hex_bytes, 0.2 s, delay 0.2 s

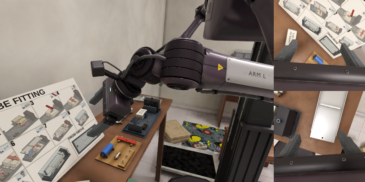R 160 301 988, -42 91 0, 2 0 100, 84. L -114 213 372, -68 71 21, -17 -42 89, 96. Base. Camera 454, 1 35 94, 100 -2 0

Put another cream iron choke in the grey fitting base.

8008008008008008003D97DF7B88B790A78A6A4209800800800
